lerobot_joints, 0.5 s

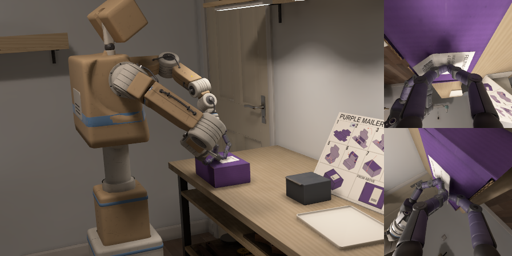R joints 52 39 -104 118 17 -37 -97, 384 -39 944, 59 64 -49, -64 1 -77, 0, tips 0 -6 146, 0 7 146. L joints 94 4 -122 79 -31 10 -10, 437 -14 935, 8 -46 -89, 100 1 8, 0, tips 0 4 145, 0 -7 145. Torso joints 585. Base. Camera -337 -1892 1458, 32 93 -19, 94 -34 -6
{"right_j1.pos": 51.5, "right_j2.pos": 39.1, "right_j3.pos": -103.8, "right_j4.pos": 117.6, "right_j5.pos": 16.6, "right_j6.pos": -37.4, "right_j7.pos": -96.9, "right_grip.pos": 0, "right_thumb_x.pos": 0.0, "right_thumb_y.pos": -6.1, "right_thumb_z.pos": 146.0, "right_index_x.pos": 0.0, "right_index_y.pos": 6.9, "right_index_z.pos": 145.9, "left_j1.pos": 93.8, "left_j2.pos": 4.5, "left_j3.pos": -121.9, "left_j4.pos": 78.9, "left_j5.pos": -31.3, "left_j6.pos": 10.0, "left_j7.pos": -9.7, "left_grip.pos": 0, "left_thumb_x.pos": 0.0, "left_thumb_y.pos": 3.8, "left_thumb_z.pos": 145.3, "left_index_x.pos": 0.0, "left_index_y.pos": -6.9, "left_index_z.pos": 145.5, "t1.pos": 585.1, "forward.pos": 0.0, "left.pos": 0.0, "turn_left.pos": 0.0}

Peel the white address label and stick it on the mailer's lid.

{"right_j1.pos": 51.6, "right_j2.pos": 39.2, "right_j3.pos": -103.8, "right_j4.pos": 117.7, "right_j5.pos": 16.5, "right_j6.pos": -37.5, "right_j7.pos": -96.8, "right_grip.pos": 10, "right_thumb_x.pos": 0.0, "right_thumb_y.pos": -15.4, "right_thumb_z.pos": 146.0, "right_index_x.pos": 0.0, "right_index_y.pos": 17.1, "right_index_z.pos": 146.1, "left_j1.pos": 93.0, "left_j2.pos": 4.0, "left_j3.pos": -122.3, "left_j4.pos": 77.9, "left_j5.pos": -31.2, "left_j6.pos": 10.0, "left_j7.pos": -9.9, "left_grip.pos": 0, "left_thumb_x.pos": 0.0, "left_thumb_y.pos": -8.9, "left_thumb_z.pos": 139.0, "left_index_x.pos": 0.0, "left_index_y.pos": 11.9, "left_index_z.pos": 136.6, "t1.pos": 584.8, "forward.pos": 0.1, "left.pos": 0.0, "turn_left.pos": 0.0}
